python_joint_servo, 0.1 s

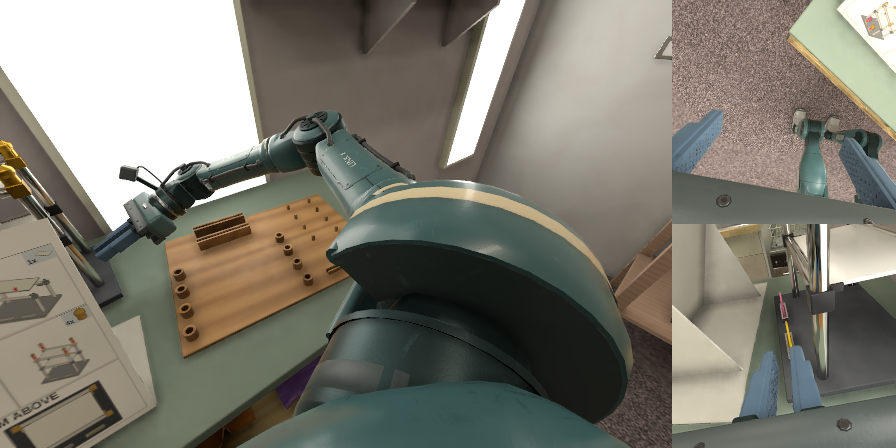R joints 92 49 -115 67 2 48 -103, 616 -210 113, 35 87 -36, 93 -36 4, 13. L joints 119 68 -107 107 -77 97 -142, 415 339 190, 0 0 -100, 0 -100 0, 110. Torso joints 372. Base. Head -64 38. Camera 67 -77 462, 34 -71 -62, -90 -44 0
right.servo_j([1.599, 0.848, -2.015, 1.171, 0.034, 0.841, -1.804])
right.gripper.move(0.013)
left.servo_j([2.085, 1.184, -1.868, 1.870, -1.336, 1.689, -2.470])
left.gripper.move(0.110)
torso.move(0.372)
base.move(0.000, 0.000, 0.000)
head.move(-1.117, 0.669)

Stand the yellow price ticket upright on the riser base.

right.servo_j([1.620, 0.958, -1.957, 1.215, 0.061, 0.881, -1.794])
right.gripper.move(0.053)
